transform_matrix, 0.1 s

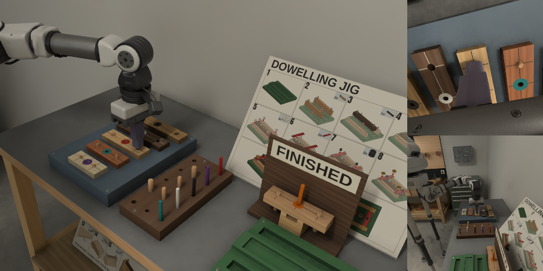R 636 -140 43, 0 0 -100, -99 11 0, 0. Base. Camera 44 -669 571, 73 43 -54, 53 -84 5
matrix: -0.113 -0.994 -0.002 0.636 -0.994 0.113 0.003 -0.140 -0.003 0.003 -1.000 0.043; gripper: 0.000
base: 0.000 0.000 0.000

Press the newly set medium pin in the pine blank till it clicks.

matrix: -0.112 -0.994 -0.004 0.636 -0.994 0.112 0.003 -0.140 -0.002 0.004 -1.000 0.031
